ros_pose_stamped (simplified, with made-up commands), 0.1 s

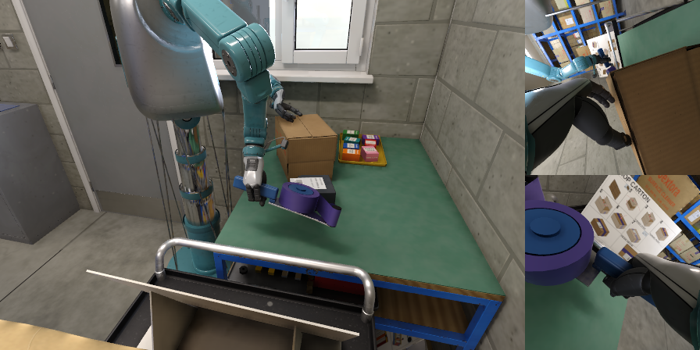R 120 -464 916, 6 -4 -100, -60 -80 0, 0, tips 34 69 103, 19 34 93, 6 36 68. L 439 -88 1025, 55 -69 -46, 76 65 -7, 71, tips 14 -4 124, 21 -90 125, 4 -90 125. Base. Camera -119 -1125 1409, 31 81 -49, 93 -38 -3
right_pose: {position: {x: 0.1199, y: -0.4639, z: 0.9161}, orientation: {x: 0.949, y: -0.313, z: 0.034, w: 0.011}}
right_gripper: {position: 0.0000}
right_thumb: {thumb_x: 0.0342, thumb_y: 0.0689, thumb_z: 0.1031}
right_index: {index_x: 0.0194, index_y: 0.0337, index_z: 0.0927}
right_middle: {middle_x: 0.0061, middle_y: 0.0364, middle_z: 0.0676}
left_pose: {position: {x: 0.4386, y: -0.0882, z: 1.0246}, orientation: {x: 0.340, y: 0.784, z: -0.244, w: 0.459}}
left_gripper: {position: 0.0707}
left_thumb: {thumb_x: 0.0141, thumb_y: -0.0040, thumb_z: 0.1243}
left_index: {index_x: 0.0211, index_y: -0.0898, index_z: 0.1249}
left_middle: {middle_x: 0.0040, middle_y: -0.0895, middle_z: 0.1251}
base: {forward: 0.0000, left: 0.0000, turn_left: 0.000}

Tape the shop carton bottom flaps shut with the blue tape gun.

right_pose: {position: {x: 0.1211, y: -0.4647, z: 0.9385}, orientation: {x: 0.949, y: -0.313, z: 0.039, w: 0.013}}
right_thumb: {thumb_x: 0.0292, thumb_y: 0.0840, thumb_z: 0.0897}
right_index: {index_x: 0.0184, index_y: 0.0296, index_z: 0.0884}
right_middle: {middle_x: 0.0057, middle_y: 0.0373, middle_z: 0.0578}
left_pose: {position: {x: 0.4385, y: -0.0879, z: 1.0177}, orientation: {x: 0.341, y: 0.786, z: -0.242, w: 0.455}}
left_gripper: {position: 0.0760}
left_thumb: {thumb_x: 0.0240, thumb_y: -0.0010, thumb_z: 0.1243}
left_index: {index_x: 0.0251, index_y: -0.0939, index_z: 0.1253}
